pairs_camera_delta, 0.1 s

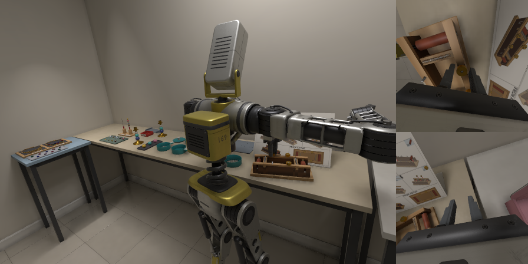R 686 37 866, 52 45 72, 77 11 -63, 29. L 415 117 1128, 11 95 30, 76 -28 59, 33. Base. Camera 592, -11 -95 -31

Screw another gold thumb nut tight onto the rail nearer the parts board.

R: position x=+0 y=+0 z=+0 | L: position x=+0 y=+0 z=+0 rotation rx=-3.2 ry=-28.4 rz=-9.2 | base forward=+0 left=+0 turn_left=+0.0
